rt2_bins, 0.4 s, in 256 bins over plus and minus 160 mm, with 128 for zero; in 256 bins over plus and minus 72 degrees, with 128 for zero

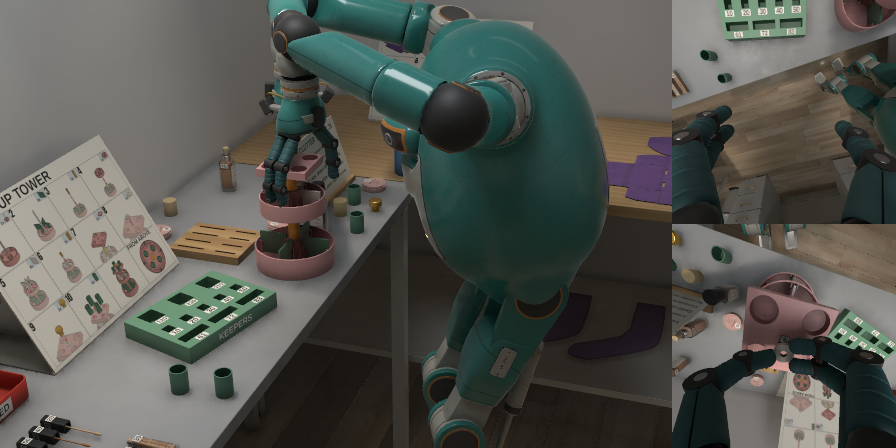R 379 17 241, 8 -1 -100, 5 100 -1, 12, tips 0 -16 129, 12 13 130, -12 12 131. L 340 332 304, 0 1 -100, -68 -73 0, 114, tips 0 67 145, 12 -65 147, -12 -65 146. Base. Camera 293 1791 914, 0 -91 -42, -100 2 -4

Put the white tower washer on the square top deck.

0 127 129 123 123 131 128 255 128 128 128 128 128 128 128 128 128 128 128 128 128 128 128 23 128 128 128 128 128 128 128 128 128 128 128 128
